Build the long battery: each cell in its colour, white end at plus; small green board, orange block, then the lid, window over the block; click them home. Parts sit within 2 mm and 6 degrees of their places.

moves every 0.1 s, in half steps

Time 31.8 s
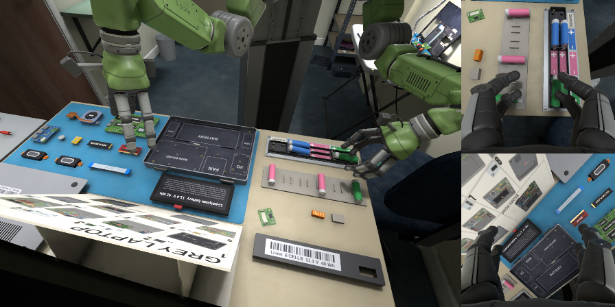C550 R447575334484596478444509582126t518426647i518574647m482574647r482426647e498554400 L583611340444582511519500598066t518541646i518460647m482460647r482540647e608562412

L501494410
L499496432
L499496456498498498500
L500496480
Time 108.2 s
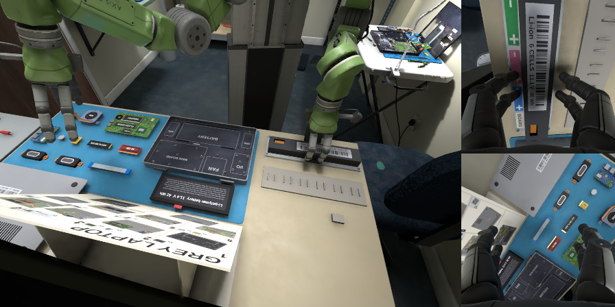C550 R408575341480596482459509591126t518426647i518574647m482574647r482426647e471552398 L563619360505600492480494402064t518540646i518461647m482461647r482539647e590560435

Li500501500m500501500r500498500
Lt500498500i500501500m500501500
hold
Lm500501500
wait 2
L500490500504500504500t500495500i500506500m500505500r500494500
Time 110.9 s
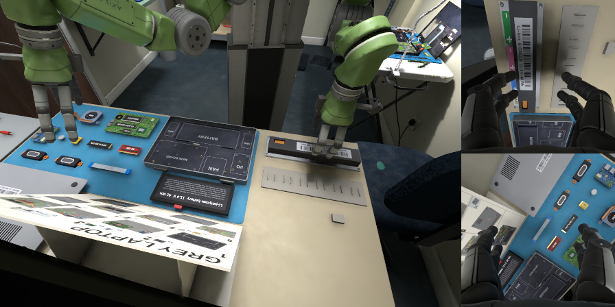C550 R408575341480596482459509591126t518426647i518574647m482574647r482426647e471552398 L562602351500600500481500402075t518546647i518456647m482455647r482545647e585555424

L496482480
Lr500501500
hold
hold
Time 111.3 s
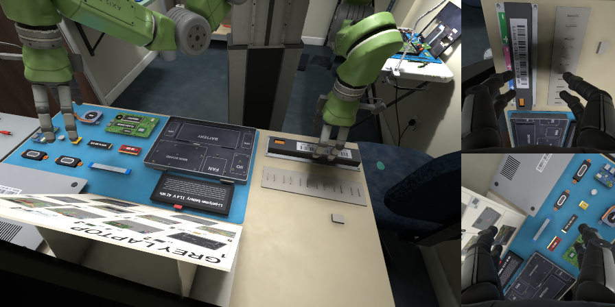C550 R409575341480596482459509591126t518426647i518574647m482574647r482426647e471552398 L561601350500600500481500402079t518548647i518453647m482453647r482548647e584554421

hold
hold
hold
L502498502
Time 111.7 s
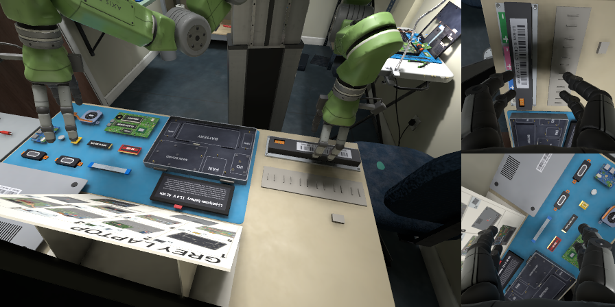C550 R408575341480596482459509591126t518426647i518574647m482574647r482426647e471552398 L561601350500600500481500402079t518548647i518453647m482453647r482548647e584554421

hold
hold
hold
hold
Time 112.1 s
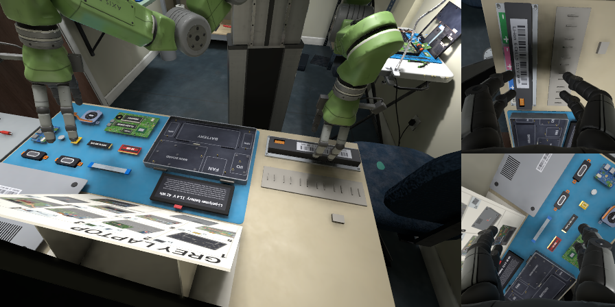C550 R408575341480596482459509591126t518426647i518574647m482574647r482426647e471552398 L561600350500600500481500402079t518548647i518453647m482453647r482548647e584554421

done
